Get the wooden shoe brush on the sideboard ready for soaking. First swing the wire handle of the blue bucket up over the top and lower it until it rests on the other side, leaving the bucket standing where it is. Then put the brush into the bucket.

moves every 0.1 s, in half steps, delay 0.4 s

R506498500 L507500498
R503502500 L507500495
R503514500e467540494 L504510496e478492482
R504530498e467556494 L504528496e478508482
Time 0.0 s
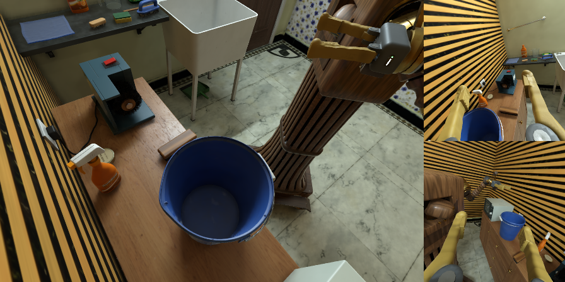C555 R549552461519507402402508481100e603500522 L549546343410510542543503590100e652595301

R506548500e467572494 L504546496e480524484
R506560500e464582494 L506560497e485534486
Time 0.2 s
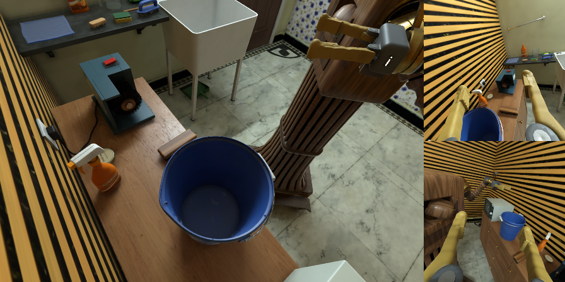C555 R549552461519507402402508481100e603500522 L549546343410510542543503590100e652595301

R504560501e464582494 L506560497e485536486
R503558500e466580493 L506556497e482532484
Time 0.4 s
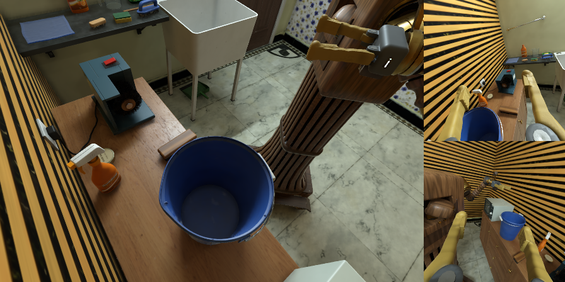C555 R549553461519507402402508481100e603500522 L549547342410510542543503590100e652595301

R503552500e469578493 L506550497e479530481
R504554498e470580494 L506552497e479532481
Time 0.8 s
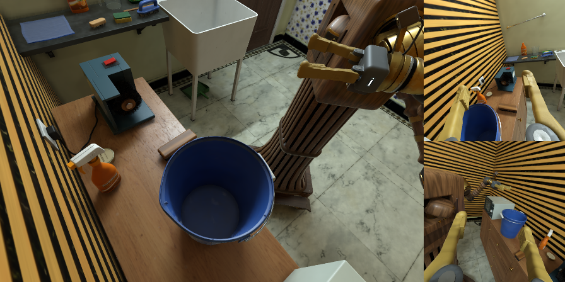C555 R550562461519507402402508481100e602509522 L549557342410510542543503590100e653604302

R504550501e470578494 L506550497e478532482
R504550501e471576493 L506550497e479530481
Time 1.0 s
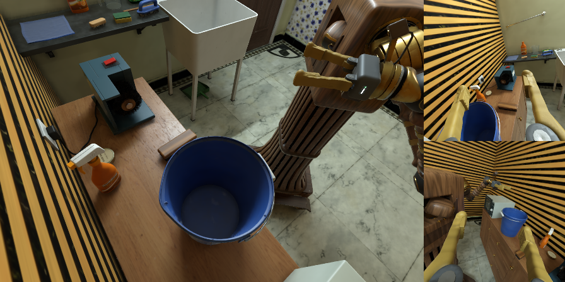C555 R549567461519507402402508481100e602513522 L549561342410510542543503590100e653608302

R504544498e474574493 L506544497e475528480
R504534498e476566494 L506532497e472518477
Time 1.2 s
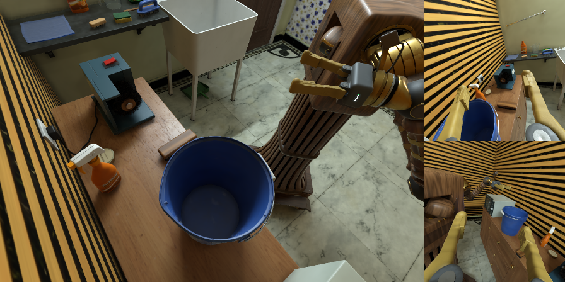C555 R549572461519507402402508481100e602518522 L549566342410510542543503590100e653613302

hold
hold
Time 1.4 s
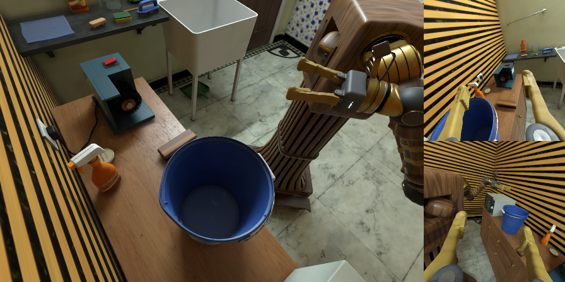C555 R549576461519507402402508481100e602523522 L549570342410510542543503590100e653617302

hold
hold
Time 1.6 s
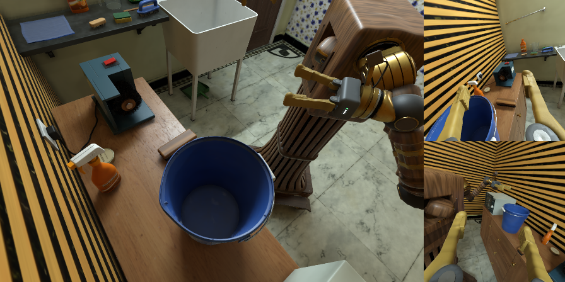C555 R549580461519507402402508481100e602527522 L549574342410510542543503590100e653622301

hold
L499502486506494497500
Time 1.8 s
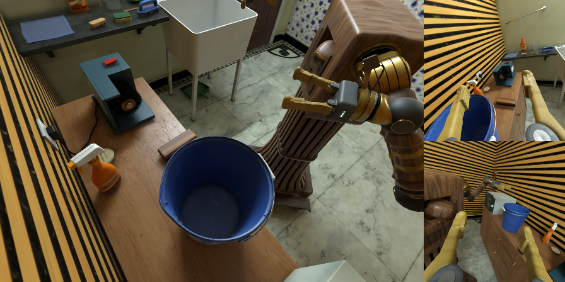C555 R549581461519507402402508481100e603530522 L549575342410510542543503590100e652624301

L492504473512486492500
L486504462521476489500
L481500455526470486500
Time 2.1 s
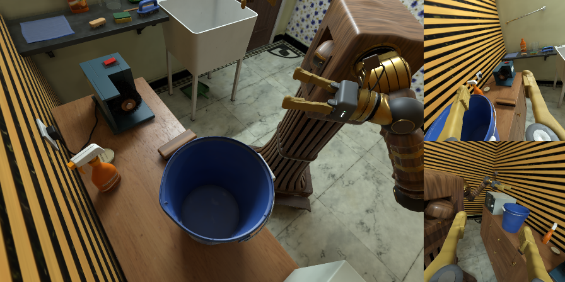C555 R549581461519507402402508481100e603530522 L549575342410510542543503590100e651624301

L481496455529468486500
L483494457529466483500
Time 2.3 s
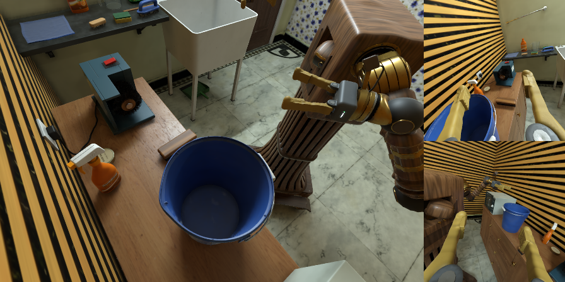C555 R549581461519507402402508481100e603530522 L548576342409510541541501591100e651624301

L484496458529466483500
L486498460529466483500
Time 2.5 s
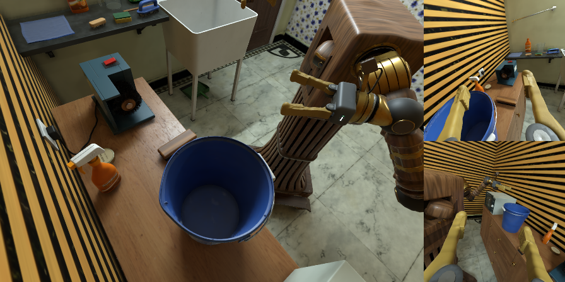C555 R549581461519507402402508481100e603530522 L547576339407511535535494594100e652624300

L487500461531466485500
L490504464531466485495
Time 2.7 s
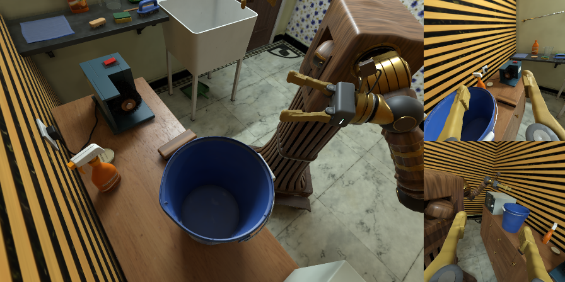C555 R549582461519507402402508481100e603530522 L545576335405512528526485595100e651622300

L492508465530466482500
L493512469529466483495
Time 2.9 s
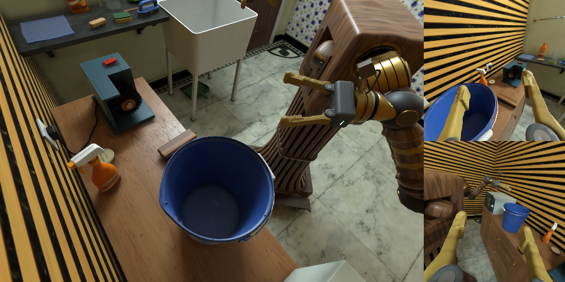C555 R549582461519507402402508481100e603530522 L543576332403516520516476596100e650620298

L495514470529466483500
L497518473529466483496
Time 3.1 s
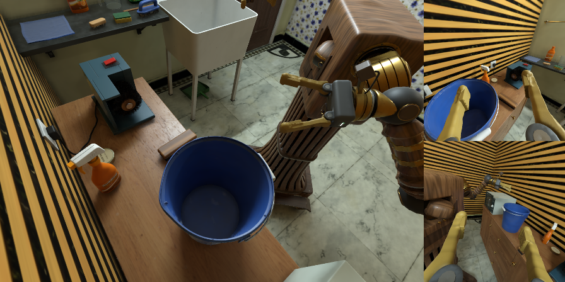C555 R549582461519507402402508481100e603530522 L541576329402519512505468595100e648618297

L500522476530466482500
L503524479530466482495
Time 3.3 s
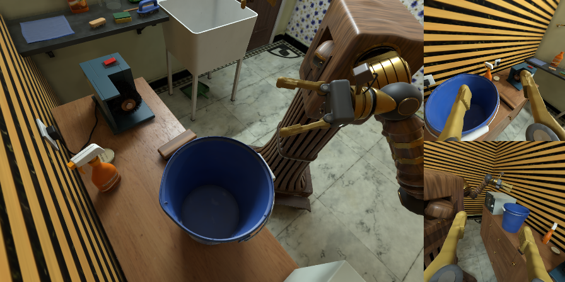C555 R549582461519507402402508481100e603530522 L540577326403523504495460591092e646617296

L505526480529466483500
L506528484529466483496
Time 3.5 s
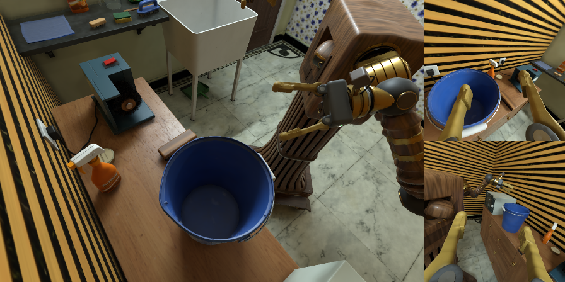C555 R549582461519507402402508481100e603530522 L540579324404527497484453587088e644614295

L508528486529466483500
L509530490530466482495
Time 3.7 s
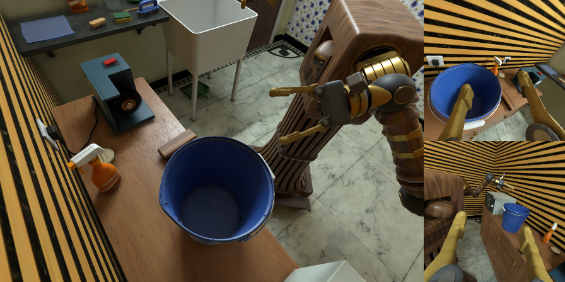C555 R549582461519507402402508481100e603530522 L539581322406533491473447580084e642612293

L511530491530466482500
L512530492529466483496
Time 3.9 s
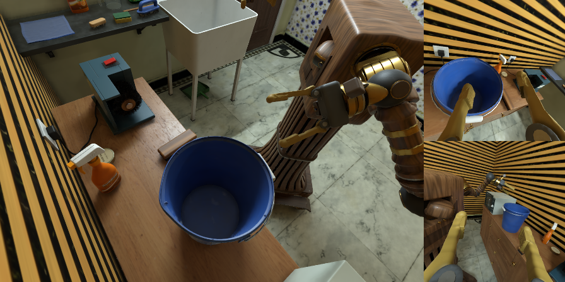C555 R549582461519507402402508481100e603530522 L539583321409538485463442573079e640610293

L512530492529466483500
L514530494529466483495
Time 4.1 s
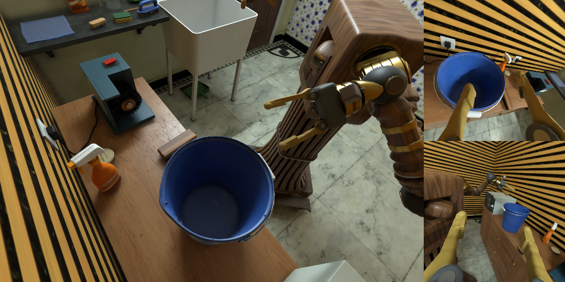C555 R549582461519507402402508481100e603530522 L540586320413544479454438564075e638608292

L513530495530466482500
L514530497530466482495
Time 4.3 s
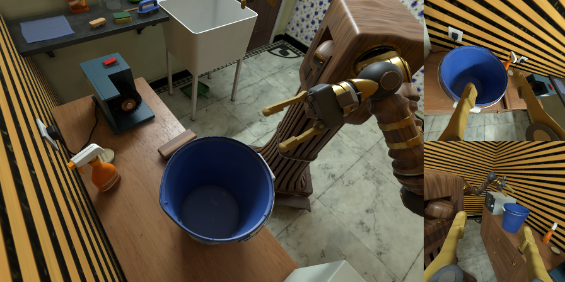C555 R549582461519507402402508481100e603530522 L540589319417551475445436553070e635605291

L515532498530466482500
L515532498529466483495
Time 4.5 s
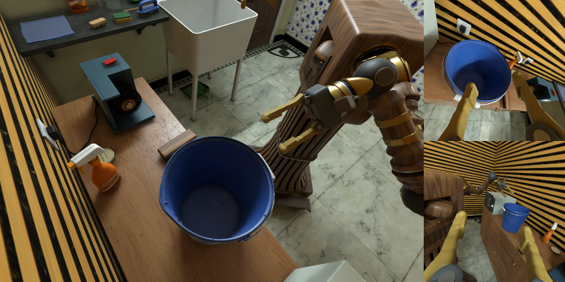C555 R549582461519507402402508481100e603530522 L541591319422556472437435542065e633603290

L516534501529466483500
L516534501529466483500
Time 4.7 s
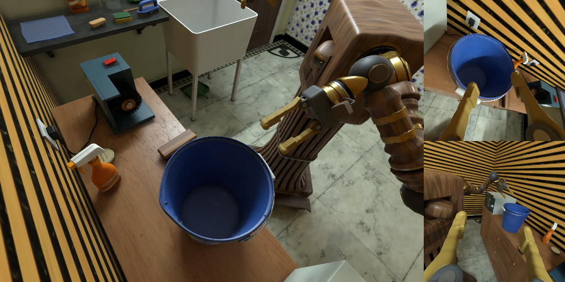C555 R549582461519507402402508481100e603530522 L542594318428563470430435530060e631600290

L516536501530468482500
L516538501530468482500
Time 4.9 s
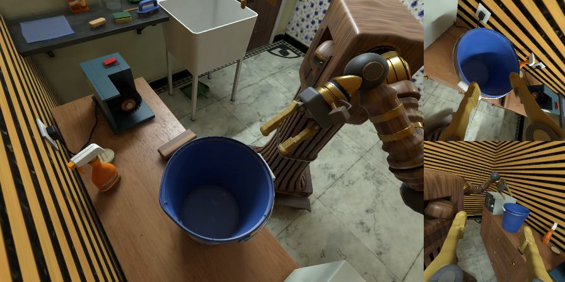C555 R549582461519507402402508481100e603530522 L542597318435569469425437517055e629598290

L516542501530468482500
L513546501529468483500
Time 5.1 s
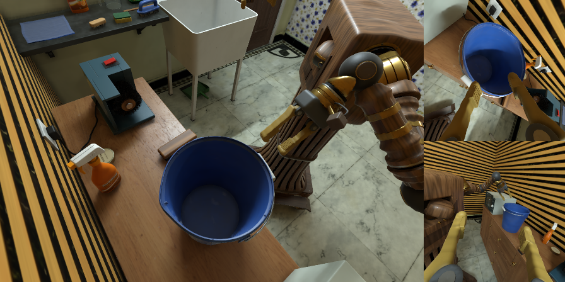C555 R549582461519507402402508481100e603530522 L543600318441574468421439505054e627596290

L510550498525472485500
L506548497519478488500
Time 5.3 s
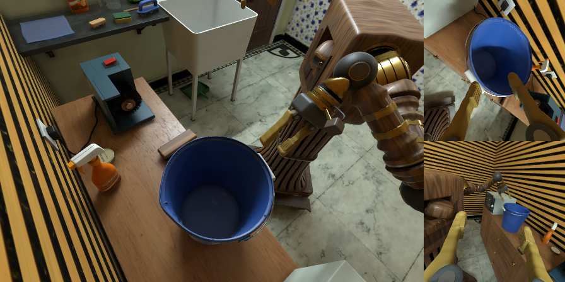C555 R549582461519507402402508481100e603530522 L544603318448580470418444492054e626595290

L506534497512486492500
hold
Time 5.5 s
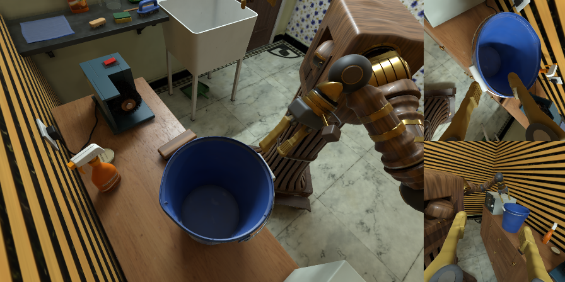C555 R549582461519507402402508481100e603530522 L545607319455585472416449480054e625594290

hold
hold
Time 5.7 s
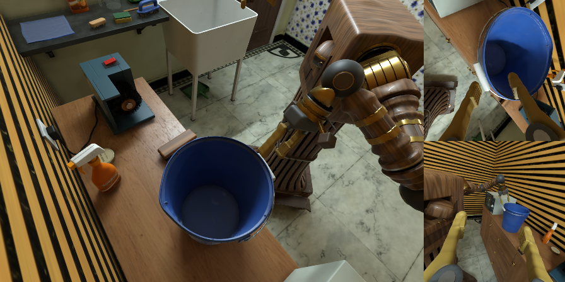C555 R549582461519507402402508481100e603530522 L546611319461589475416455469054e625594290

L503498500
hold
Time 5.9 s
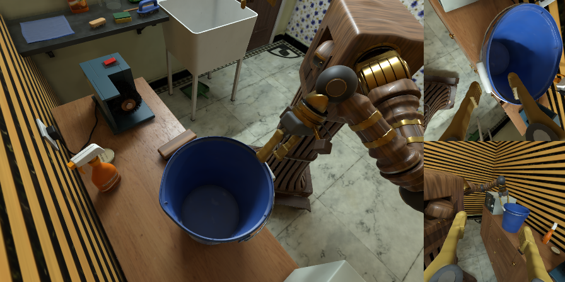C555 R549582461519507402402508481100e603530522 L546614318464590476417458464054e625594290

hold
hold
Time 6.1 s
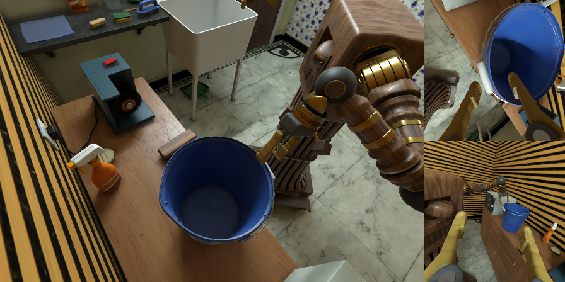C555 R549582461519507402402508481100e603530522 L546614318464590477417458464054e625594290

L506496500
hold
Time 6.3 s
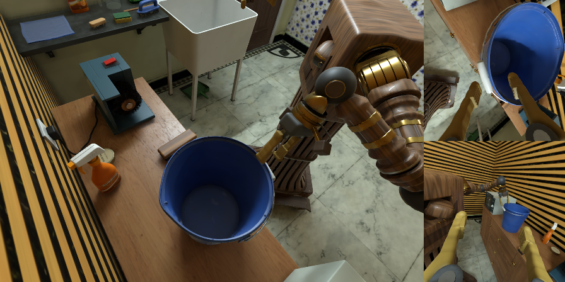C555 R549582461519507402402508481100e603530522 L546614318464590477417458464054e625594290

hold
L506496500
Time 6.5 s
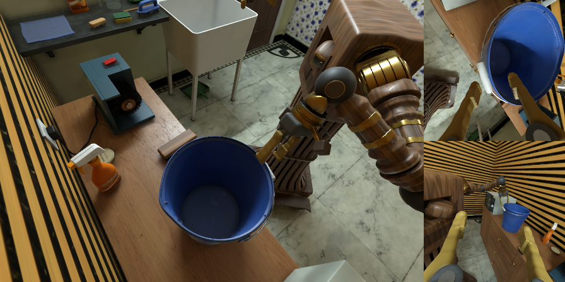C555 R549582461519507402402508481100e603530522 L546614318464590477417458464054e625594290

hold
hold
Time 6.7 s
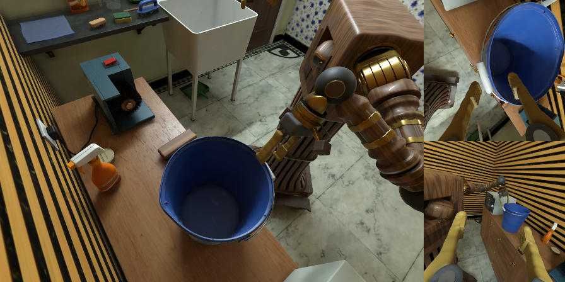C555 R549582461519507402402508481100e603530522 L546614318464590477417458464054e625594290

hold
L501518499
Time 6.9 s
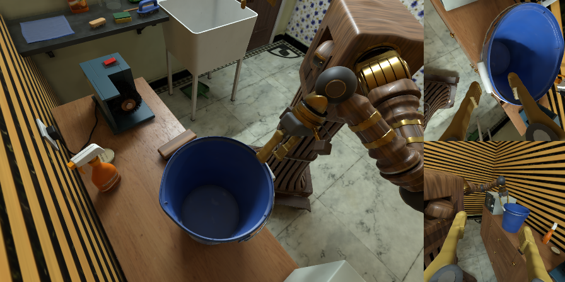C555 R549582461519507402402508481100e603530522 L546614318464590477417458464054e625594290

L497538497
L493558496
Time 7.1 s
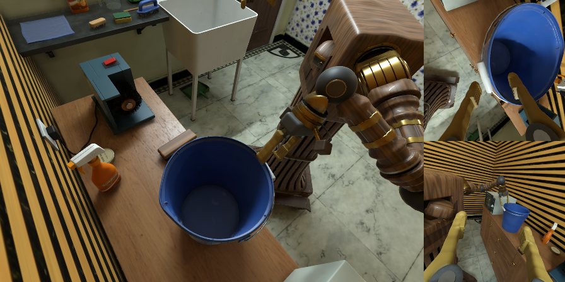C555 R549582461519507402402508481100e603530522 L546614318464590477417458464054e625594290

L491564495501498501500
L488566492
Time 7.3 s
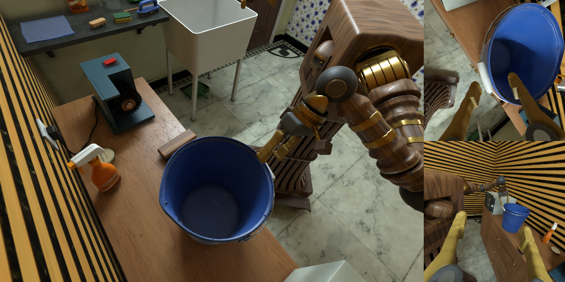C555 R549582461519507402402508481100e603530522 L546614318464590477417458464054e625594290

L487560491
L485552489
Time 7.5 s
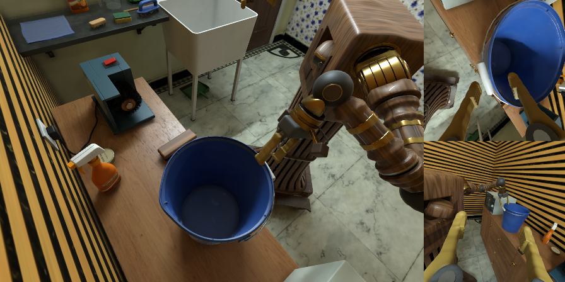C555 R549582461519507402402508481100e603530522 L545618318464591477417458464054e626595290

L485540489
L491512492
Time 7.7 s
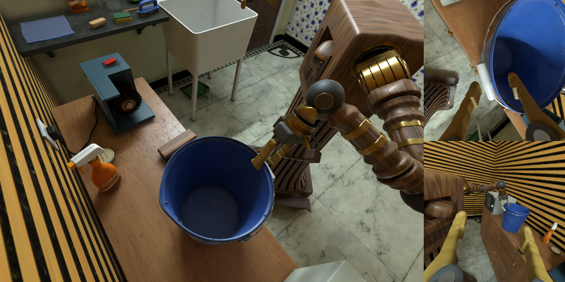C555 R549582461519507402402508481100e603530522 L544623318464590477417458463054e627596290

L497482494
L503456500
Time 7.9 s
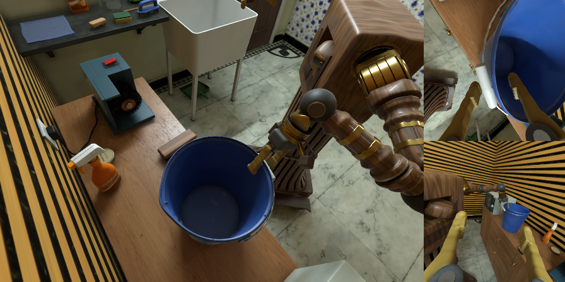C555 R549582461519507402402508481100e603530522 L543629317464590477417458463054e628597290

L504440501
L501430499500500500497
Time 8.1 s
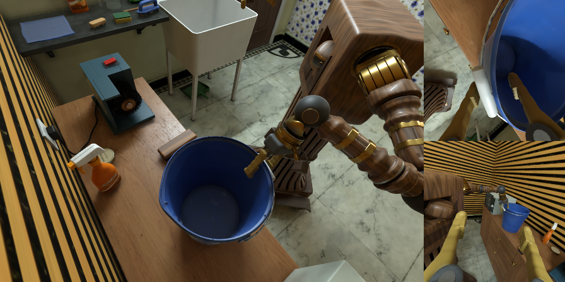C555 R549582461519507402402508481100e603530522 L541632316464591477417458463054e628597290

L497422497
L490416493
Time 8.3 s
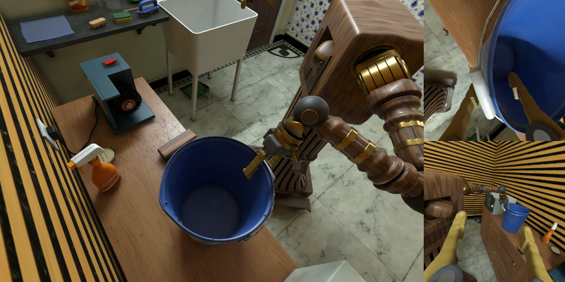C555 R549582461519507402402508481100e603530522 L541631316464590477417458463054e628597290

L481410491
L468408484
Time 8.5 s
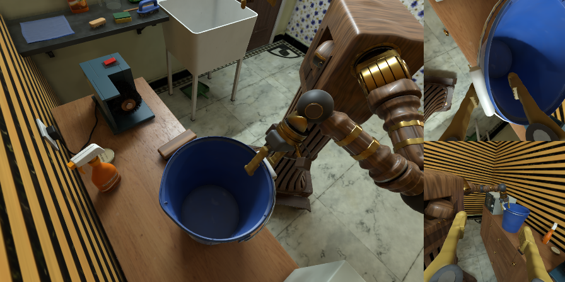C555 R550582461519507402402508481100e603530522 L541626316464590477417458463054e627596290

L457408479500500500493
L441414473
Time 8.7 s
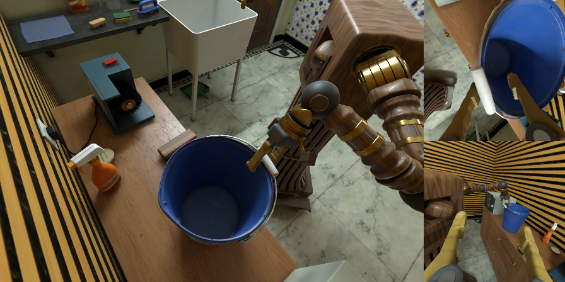C555 R549582461519507402402508481100e603530522 L540619316464590477417458463051e625594290

L428424466501500499482
L412440460501500496500
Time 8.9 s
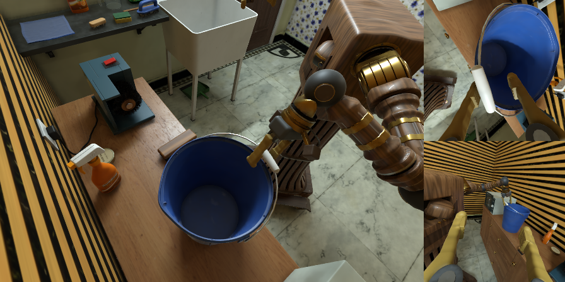C555 R550582461519507402402508481100e603530522 L539612315464590477417458463051e622592290

L402460453503500494487
L396484450502500491500
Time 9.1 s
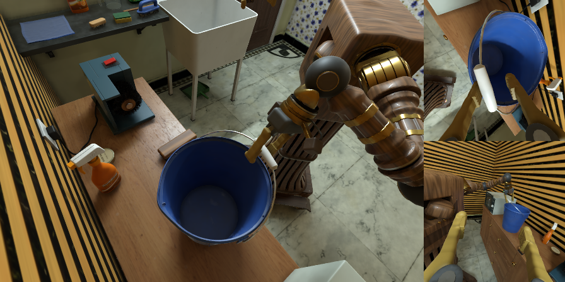C555 R550582461519507402402508481100e603530522 L535605313465591477417458463044e618587290

L396504450504500490495
L399524453504500490500e389450567
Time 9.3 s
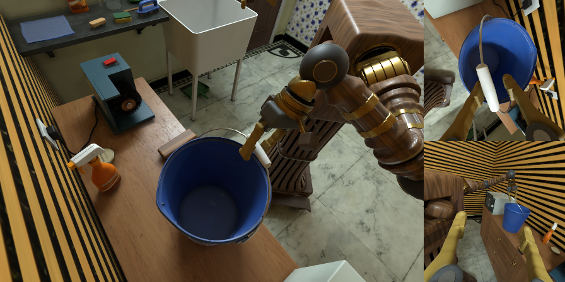C555 R550582461519507402402508481100e603530522 L528599310465591477417459463026e614581291

L409532457504500493500
L438528470
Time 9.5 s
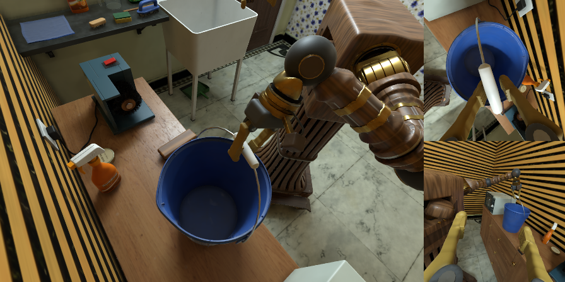C555 R550582461519507402402508481100e603530522 L520595307468592478416462462021e609575294

L470518483
hold
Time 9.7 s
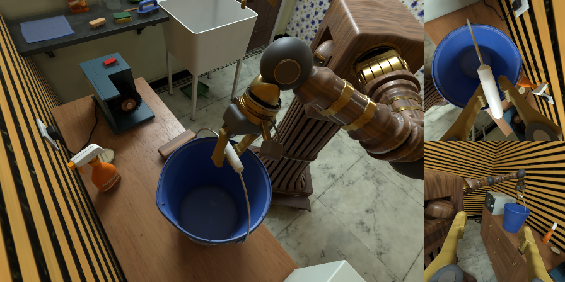C555 R550582461519507402402508481100e603530522 L511596302471594480414465462016e602570297

hold
hold
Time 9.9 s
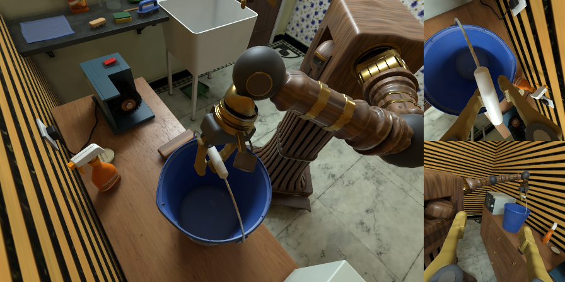C555 R549582461519507402402508481100e603530522 L503598299474595481414468461016e596567301

hold
hold
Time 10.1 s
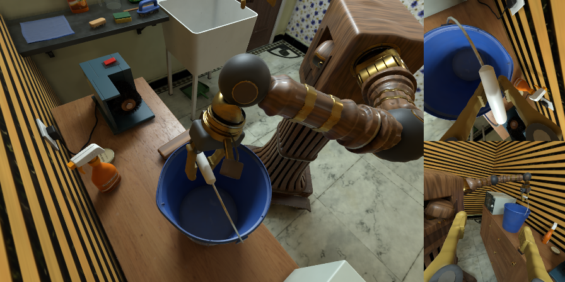C555 R549582461519507402402508481100e603530522 L500600298474595481413468461016e592566303

hold
hold
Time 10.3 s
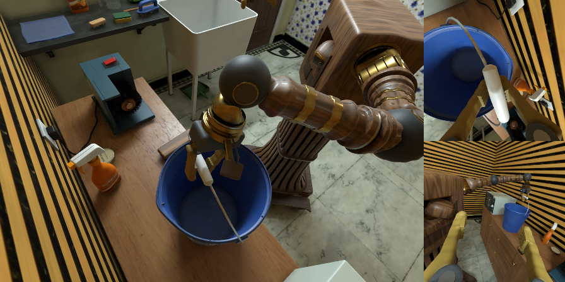C555 R550582461519507402402508481100e603530522 L500600298473594481414468461016e592566303

hold
L490524491500500497500
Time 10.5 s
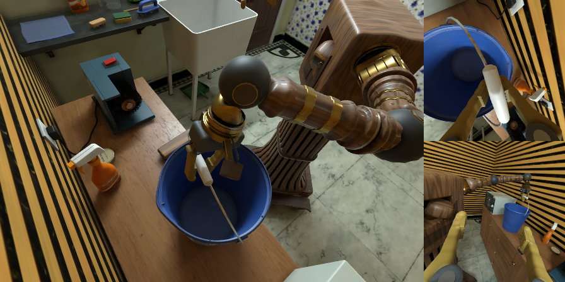C555 R549582461519507402402508481100e603530522 L500600298473594481414468461016e592566303

L472548480500502497510
L458570472501502496500
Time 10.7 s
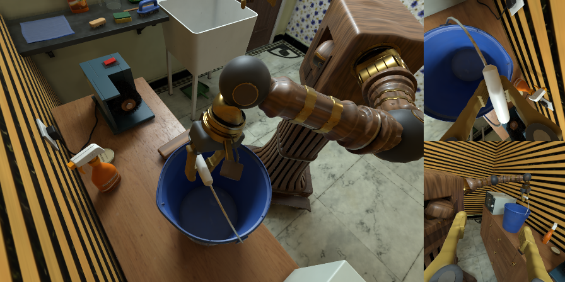C555 R549582461519507402402508481100e603530522 L500600298473594481414468461016e592566303

L452578472501502496526
L455578475
